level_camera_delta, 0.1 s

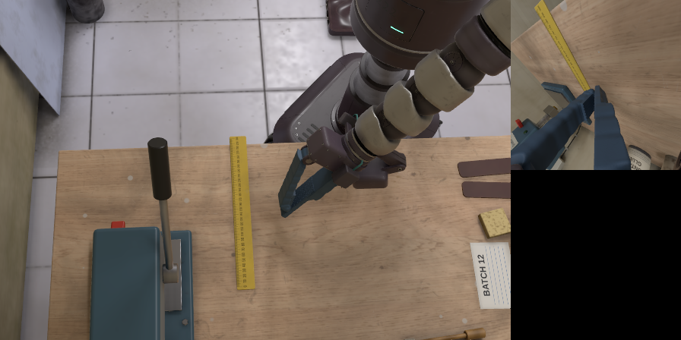R 113 1102 372, -60 74 -31, 80 58 -15, 0. Camera 1146, 5 93 37, 100 -5 0

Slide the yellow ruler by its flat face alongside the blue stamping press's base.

R449498505500500500500
